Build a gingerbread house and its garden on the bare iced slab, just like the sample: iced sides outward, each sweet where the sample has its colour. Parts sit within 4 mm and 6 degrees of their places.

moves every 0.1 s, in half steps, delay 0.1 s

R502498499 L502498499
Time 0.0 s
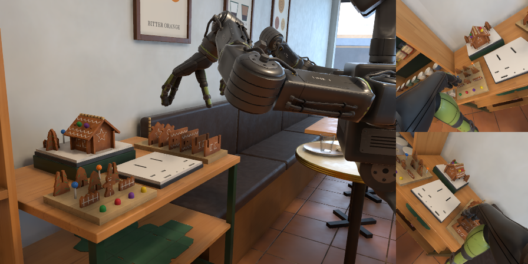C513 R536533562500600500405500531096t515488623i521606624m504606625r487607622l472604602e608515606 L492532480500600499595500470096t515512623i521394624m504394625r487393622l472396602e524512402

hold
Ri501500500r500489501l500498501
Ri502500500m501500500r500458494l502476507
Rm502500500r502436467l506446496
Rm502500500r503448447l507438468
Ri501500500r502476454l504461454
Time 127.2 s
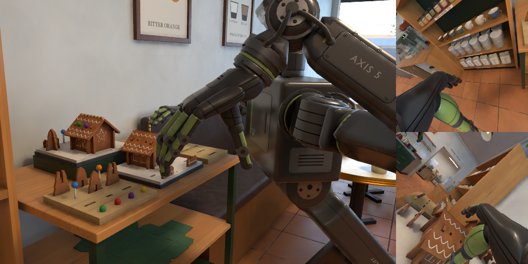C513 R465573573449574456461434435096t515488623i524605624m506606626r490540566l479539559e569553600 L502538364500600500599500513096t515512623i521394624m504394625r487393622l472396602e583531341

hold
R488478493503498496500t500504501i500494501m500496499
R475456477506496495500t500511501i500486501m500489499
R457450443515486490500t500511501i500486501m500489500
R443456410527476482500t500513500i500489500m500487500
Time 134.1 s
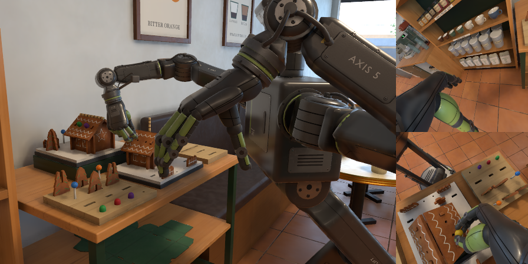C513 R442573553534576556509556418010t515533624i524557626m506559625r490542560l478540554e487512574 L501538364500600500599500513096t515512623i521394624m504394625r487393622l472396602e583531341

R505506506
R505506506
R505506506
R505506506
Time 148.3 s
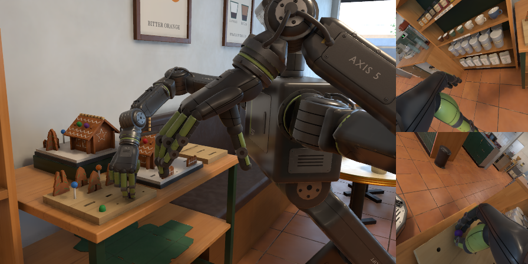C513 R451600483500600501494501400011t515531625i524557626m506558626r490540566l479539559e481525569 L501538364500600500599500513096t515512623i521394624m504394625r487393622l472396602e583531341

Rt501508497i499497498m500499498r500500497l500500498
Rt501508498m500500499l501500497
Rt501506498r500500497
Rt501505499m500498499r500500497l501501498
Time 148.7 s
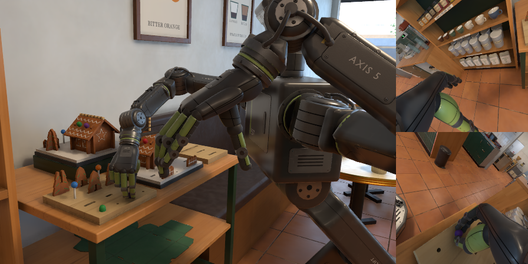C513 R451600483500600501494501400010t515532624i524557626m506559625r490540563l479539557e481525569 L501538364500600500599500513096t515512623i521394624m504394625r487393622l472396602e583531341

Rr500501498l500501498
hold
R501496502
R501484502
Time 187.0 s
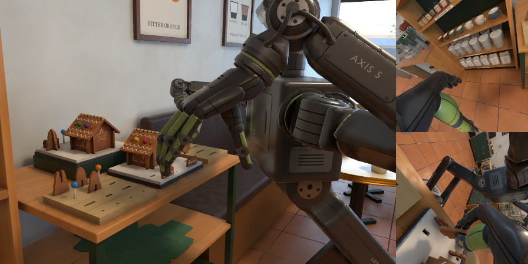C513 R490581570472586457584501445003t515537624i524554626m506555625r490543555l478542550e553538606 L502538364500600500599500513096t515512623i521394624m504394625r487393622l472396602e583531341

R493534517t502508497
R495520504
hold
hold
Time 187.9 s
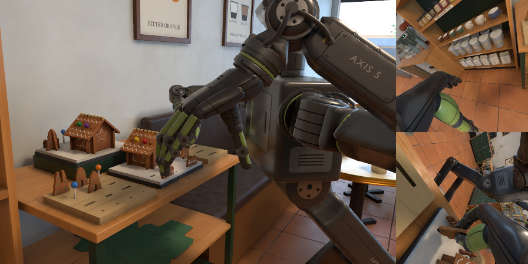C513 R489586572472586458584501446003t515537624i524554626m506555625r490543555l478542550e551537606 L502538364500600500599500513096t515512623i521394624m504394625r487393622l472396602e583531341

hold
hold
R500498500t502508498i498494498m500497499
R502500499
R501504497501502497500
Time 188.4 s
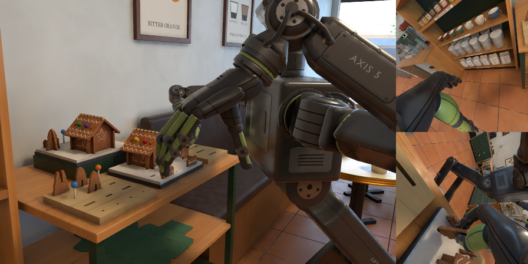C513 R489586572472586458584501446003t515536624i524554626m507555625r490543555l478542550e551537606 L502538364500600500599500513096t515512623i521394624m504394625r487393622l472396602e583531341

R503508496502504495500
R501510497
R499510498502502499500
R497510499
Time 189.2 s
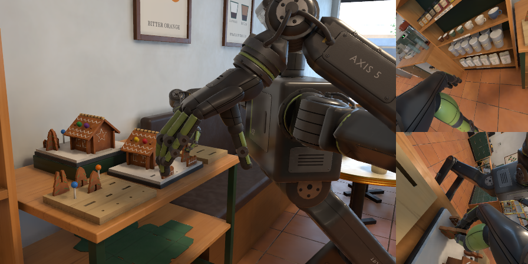C513 R489591571473588460583500444003t515536624i524554626m507555625r490543555l478542550e551537606 L502538364500600500599500513096t515512623i521394624m504394625r487393622l472396602e583531341

R500502500
hold
hold
Rt502506498i499496498
Rt501502499i500498499m500499499
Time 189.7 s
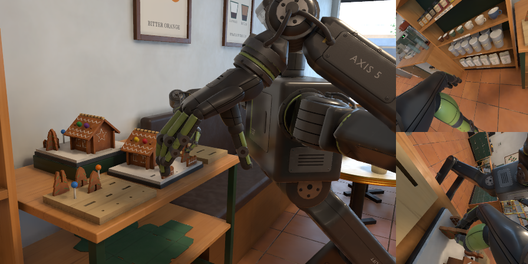C513 R490591571473588460583500444003t515536624i524553626m507554625r490543555l478542550e551537606 L502538364500600500599500513096t515512623i521394624m504394625r487393622l472396602e583531341

Rt500499500i500501500m500501500
Rt500497500i500503500m500503500
Rt500495500i500505500m500505500
Rt500488500i500515500m500512500r500499502l500499501
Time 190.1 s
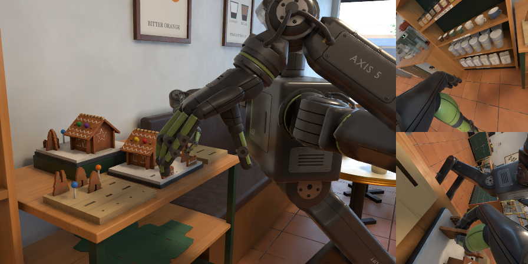C513 R490591571473588460583500444007t515534624i524555626m507556625r490543555l478542550e551537606 L502538364500600500599500513096t515512623i521394624m504394625r487393622l472396602e583531341

Rt500492500i500512500r500498506l501498505
Rt500496500i500508500r500498505l501497505
Rr500498507l501498506
Rl500500503
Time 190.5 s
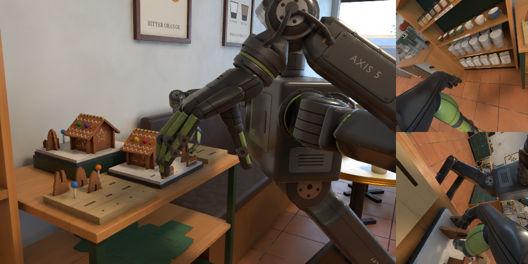C513 R490591571473588460583500444027t515526624i524567626m507567625r490541561l479540555e551537606 L502538364500600500599500513096t515512623i521394624m504394625r487393622l472396602e583531341

R497496499r500499504l500500503
R497472499
R498442496r500500502l500500502
R497418479500490500500e491506500
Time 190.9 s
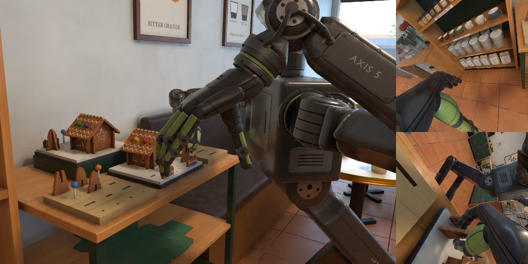C513 R489587571473588460583500444026t515526624i524567626m507568625r490540565l479539558e552537606 L502538364500600500599500513096t515512623i521394624m504394625r487393622l472396602e583531341

R492408457501476502500
R470420430502454504500
R445442407503436505500
R430462403504426507500
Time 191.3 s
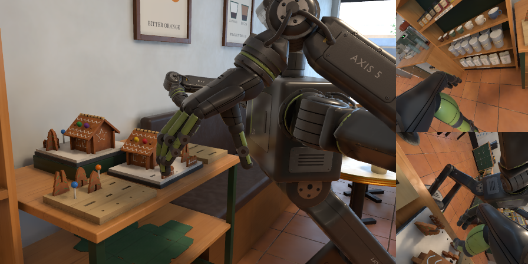C513 R485569559482587455594502466026t515526624i524567626m507568625r490540566l478539559e534532605 L502537364500600500599500513096t515512623i521394624m504394625r487393622l472396602e583531341

R426474409504424509500
R429482419504424509500
R430488425504424509500e368452418
R430492430504422509500e386434404
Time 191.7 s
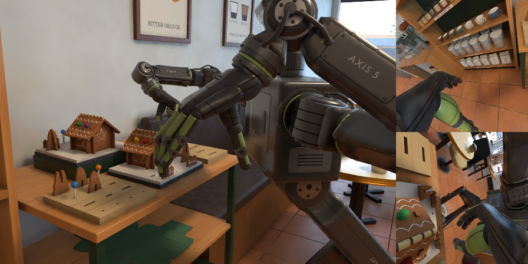C513 R470564540504588454597508524026t515526624i524567626m507568625r490540566l478539559e502521590 L501538364500600500599500513096t515512623i521394624m504394625r487393622l472396602e583531341

R431494431504424509500e405422393
R433494435504424509500e421428385
R432496438505424511500e438438383
R432498440505424511500e449456387
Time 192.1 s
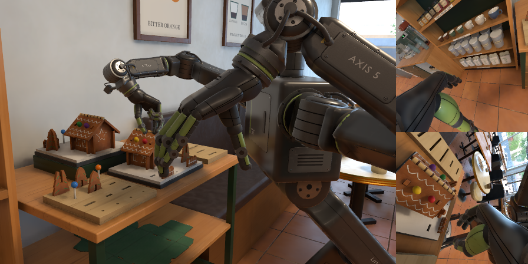C513 R456563525523591465566512574026t515526624i524567626m507568625r490540566l478539559e484506565 L501538364501600500599500513096t515512623i521394624m504394625r487393622l472396602e583531341

R431500440504422509500e462462387
R430502443503422510500e471474396
R429502441503424512500e477492409
R427506442503424510500e480504418
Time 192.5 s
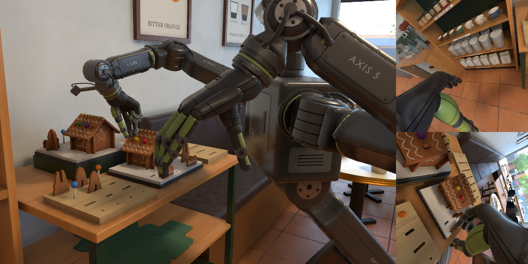C513 R440563512531594485512512599026t515526624i524567626m507568625r490540566l478539559e476501542 L501538364501600500599499513096t515512623i521394624m504394625r487393622l472396602e583531341

R423510442503422510500e484508426
R417512440503422512500e487514433
R415516439503422512500e487524442
R406524439503424510500e488532444
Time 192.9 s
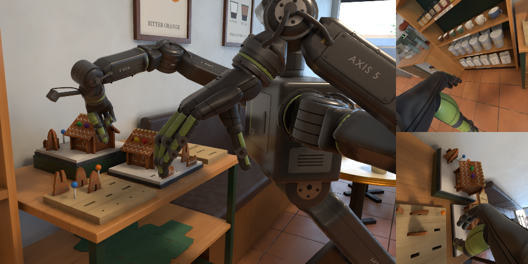C513 R423565500527596507455507589026t515526624i524567626m507568625r490540566l478539559e473504527 L501538364501600500599500513096t515512623i521394624m504394625r487393622l472396602e583531341

R400534442503428510500
R412546452502444508500
R430554467501464506500
R456550484500480504500
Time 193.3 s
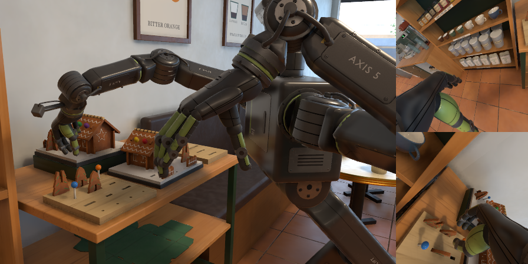C513 R403573488516596521419501558026t515526624i524567626m507568625r490540566l478539559e471514514 L501538364500600500599500513096t515512623i521394624m504394625r487393622l472396602e583531341

R480544496
R495526503
hold
R502500504
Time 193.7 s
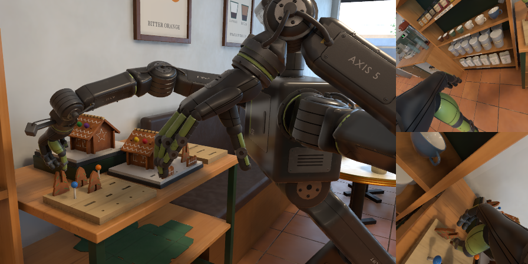C513 R398581487514597522416500554026t515526624i524567626m507568625r490540566l478539559e471519512 L501538364501600500599500513096t515512623i521394624m504394625r487393622l472396602e583531341

hold
hold
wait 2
R504498505
R505498506
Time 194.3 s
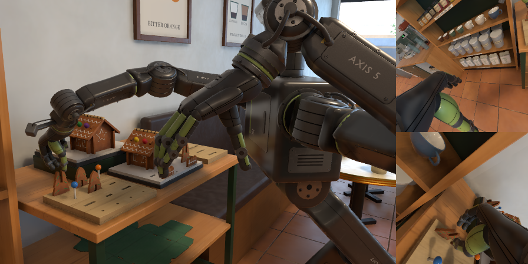C513 R398581487514597521416500554026t515526624i524567626m507568625r490540566l478539559e471519513 L501538364500600500599500513096t515512623i521394624m504394625r487393622l472396602e583531341

hold
hold
R499512503498502501500t500502500i500497500m500498500
R497528504t500504500i500495500m500496500
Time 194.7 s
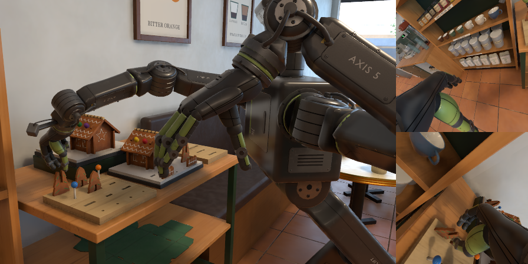C513 R398582487514597521416500554026t515526624i524567626m507568625r490540566l478539559e470519513 L501538364500600500599500513096t515512623i521394624m504394625r487393622l472396602e583531341

R499534503t500504500i500494500m500496500
R501530502t500504500i500494500m500496500
R501522502t500504500i500494500m500496500
R501514502i500494500m500496500
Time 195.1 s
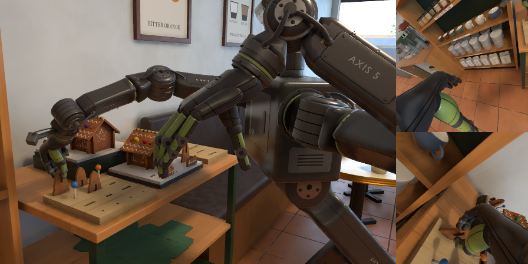C513 R398589487514597521416500555016t515531624i524561626m507563625r490540566l478539559e470523512 L501538364501600500599500513096t515512623i521394624m504394625r487393622l472396602e583531341

R503506501t500504500i500494500m500495500
Rt500504500i500494499m500495500
Rt500504500i500494499m500495500
Rt500499500i500499500m500495500
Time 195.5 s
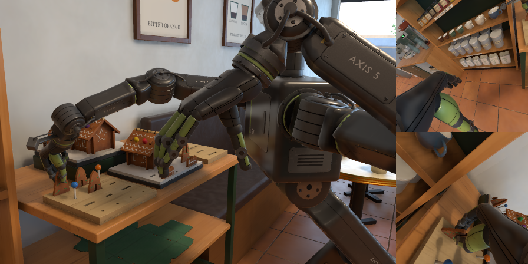C513 R398590487513597521416500554006t515534624i524554626m507557625r490540566l478539559e470524512 L501538364500600500599500513096t515512623i521394624m504394625r487393622l472396602e583531341

Rm500495500
Rt500502499i499498499m499500500
Rt500508498i499496499m499500499r500500499l501500499
Rt501513497i499495498m499499498r500500497l501500497
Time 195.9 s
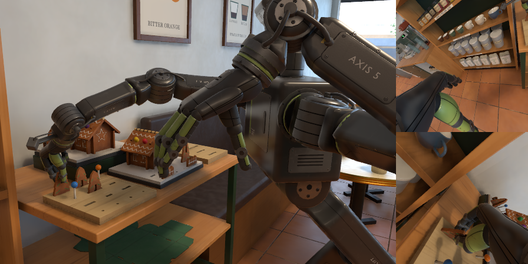C513 R398590487514597521416500555005t515533624i524553626m506554625r490540566l478539559e470524512 L501538364500600500599500513096t515512623i521394624m504394625r487393622l472396602e583531341

Rt501511497m500497498
Rt501509498i498494498r500500497
Rt501508498r500500497l500500498
Rr500500497l500500498
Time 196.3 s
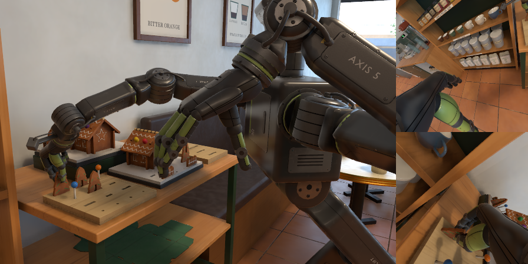C513 R398590487514597521416500555003t515536624i524554626m506554625r490540563l479540556e470524512 L501538364501600500599500513096t515512623i521394624m504394625r487393622l472396602e583531341

Rr500500497l500500498
R502496504r500500497l500501498
R502484504
R504470503r500501497l500501498
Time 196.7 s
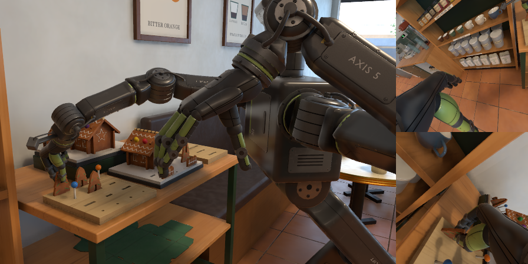C513 R398589487514597521416500555003t515536624i524554626m506554625r490540559l479540554e470523512 L501538364501600500599500513096t515512623i521394624m504394625r487393622l472396602e583531341

R510450506
R523434515
R548434534r499501499l500501498
R572446547
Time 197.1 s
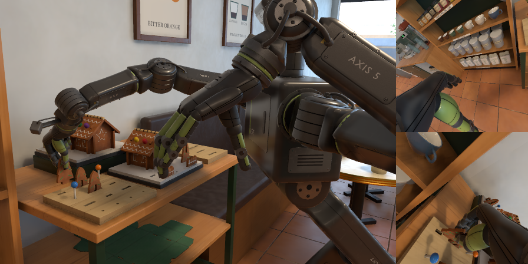C513 R403577490513597521416500554003t515536624i523554626m506554625r490541557l478541552e471512521 L501538364501600500599499513096t515512623i521394624m504394625r487393622l472396602e583531341

R591458558
R603468565t502508498r500502499
R608480570499498498500
R610488571
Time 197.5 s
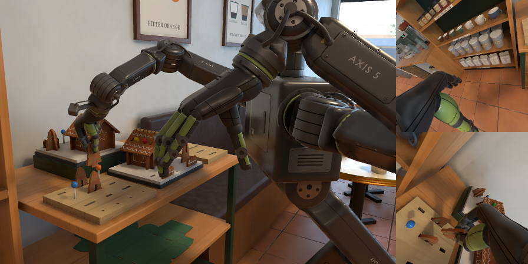C513 R424570503513597520416500554003t515536624i524554626m506554625r490543556l478542551e477500544 L501538364500600500599500513096t515512623i521394624m504394625r487393622l472396602e583531341

R610496571501500497500
R610502571
R607514568501500497500
R602526563
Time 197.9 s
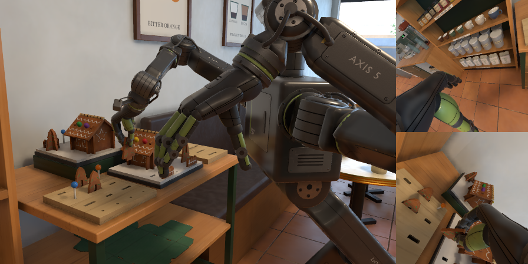C513 R448571518513597520415500553003t515536625i524554626m506554625r490543556l478542551e486497563 L501538364500600500599500513096t515512623i521394624m504394625r487393622l472396602e583531341

R581542552
R553556536
R529556519
R511546508
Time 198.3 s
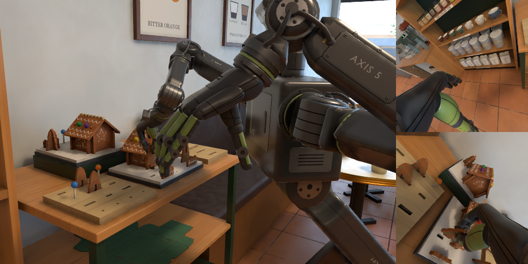C513 R461582526514597520415501553003t515536625i524554626m506554625r490543556l478542551e489502571 L502538364500600500599500513096t515512623i521394624m504394625r487393622l472396602e583531341

R504528503
R501510502
hold
hold
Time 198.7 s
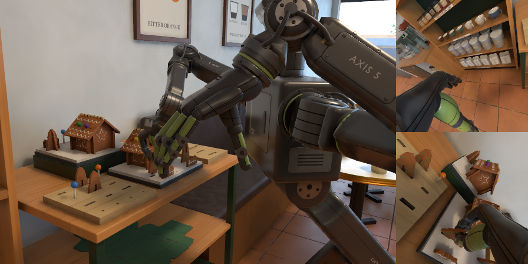C513 R462586526514597521415501553003t515536625i524554626m506554625r490543556l478542551e487504570 L501538364500600500599500513096t515512623i521394624m504394625r487393622l472396602e583531341

R499500503498498501500
R497502504495498503500
R495504504490498503500e512518525
R495508504492500502500
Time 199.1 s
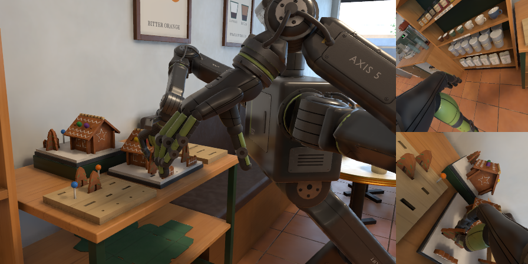C513 R461586526512598517415502552003t515536625i524554626m506554625r490543556l478542551e489506573 L501538364500600500599500513096t515512623i521394624m504394625r487393622l472396602e583531341

R497510504e501522515
R499510503
R501510502
R500510500
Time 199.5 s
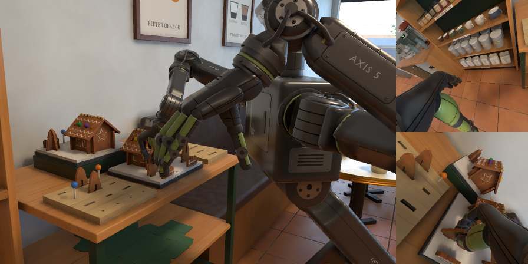C513 R461589527512598516415502553003t515536625i524554626m506554625r490543556l478542551e489509575 L501538364500600500599500513096t515512623i521394624m504394625r487393622l472396602e583531341

R500510500
R501506502
hold
hold
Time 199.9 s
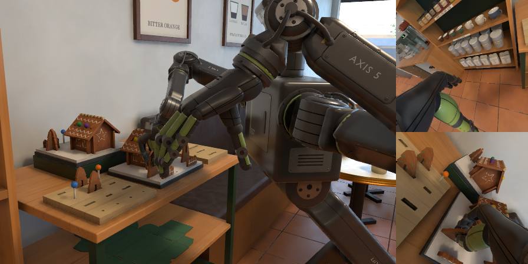C513 R461590527512598516415502553003t515536625i523554626m506554625r490543556l478542551e488510574 L502538364500600500599500513096t515512623i521394624m504394625r487393622l472396602e583531341

hold
hold
Ri499493497m500498499
R500500500
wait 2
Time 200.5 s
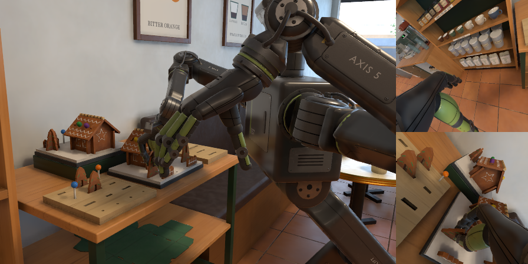C513 R461590527512598516415502553003t515536625i524553626m506554624r490543556l478542551e488510574 L502538364500600500599500513096t515512623i521394624m504394625r487393622l472396602e583531341

Rt502507498i499495498m500498500
Rt501503499i499498499m500499500
Rt500499500i500501500m500501500
Rt500497500i500503500m500503500
Rt500495500i500505500m500505500
Rt500489500i500514500m500512500r500499504l500499503
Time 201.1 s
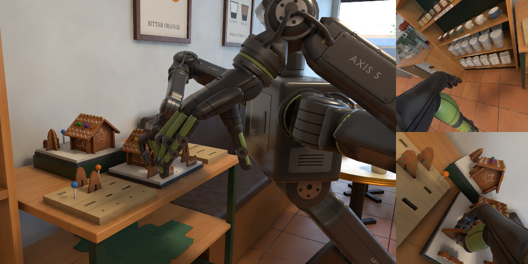C513 R461590527512598516415502553008t515533625i524556626m507557625r490543556l478542551e488510574 L502538364500600500599500513096t515512623i521394624m504394625r487393622l472396602e583531341

Rt500492500i500512500
Rt500496500i500508500r500498507l501498506
Rl500499503
Rr500500503
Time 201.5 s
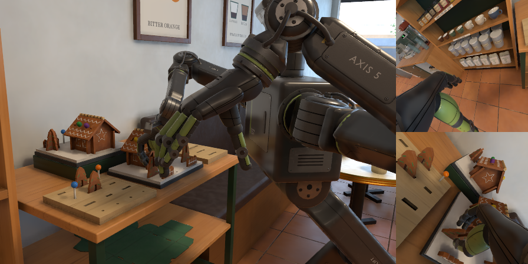C513 R461590527512598516415502553026t515526625i524568626m507567625r490541562l478540556e488510574 L502538364500600500599500513096t515512623i521394624m504394625r487393622l472396602e583531341

R498498501r500500502l500500502
R498476501r500500502
R501450502
R501452502r500500502l501500502
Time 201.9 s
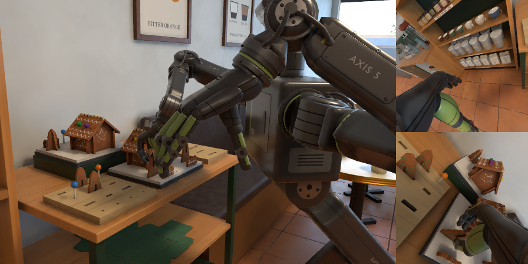C513 R461585526512598516415502553026t515526625i524568626m507567625r490541565l478540558e490508575 L501538364500600500599500513096t515512623i521394624m504394625r487393622l472396602e583531341

R501470502r500499501
R501486502
Rl500499501
hold
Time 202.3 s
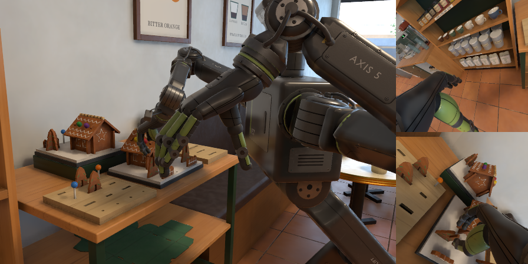C513 R461581526512598516415502553026t515526625i524568626m507567625r490540566l479539560e491506576 L502538364500600500599500513096t515512623i521394624m504394625r487393622l472396602e583531341

hold
Ri499501500
Rt500493501i499509502m499494496
Rt500480502i497522502m498480481
Rt500468500i495531500m499476464
Rt501469497i495529496m502484459
Rt501479496i494517495m502496470
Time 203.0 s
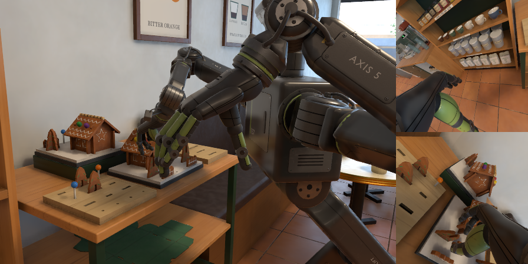C513 R461581526512598516415502553052t515503626i520594627m506545598r490540566l478539560e491506576 L502538364500600500599500513096t515512623i521394624m504394625r487393622l472396602e583531341

Rm500500485
Rt500496499m500500494
hold
hold
